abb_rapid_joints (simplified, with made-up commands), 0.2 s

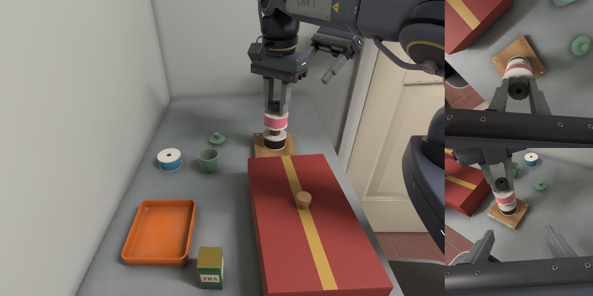R joints 23 -8 -7 126 41 43 79, 391 -275 157, 59 45 -67, 61 -79 0, 78. L joints -28 65 38 52 -46 90 -66, 486 -159 126, 0 0 -100, 80 -60 0, 30. Torso joints 419. Base. Camera 528 408 415, 13 -80 -58, -99 -11 -6
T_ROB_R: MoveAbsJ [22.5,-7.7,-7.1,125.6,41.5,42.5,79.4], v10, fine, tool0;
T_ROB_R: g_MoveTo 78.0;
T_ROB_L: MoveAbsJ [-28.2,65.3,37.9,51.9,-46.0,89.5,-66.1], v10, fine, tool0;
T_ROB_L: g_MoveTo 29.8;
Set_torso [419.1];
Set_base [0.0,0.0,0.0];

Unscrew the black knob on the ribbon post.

T_ROB_R: MoveAbsJ [22.5,-7.6,-7.2,125.6,41.6,42.5,79.3], v10, fine, tool0;
T_ROB_L: MoveAbsJ [-29.5,64.6,34.5,51.7,-43.2,88.5,-38.7], v80, fine, tool0;
T_ROB_L: g_MoveTo 0.0;
Set_base [-0.1,0.0,0.0];
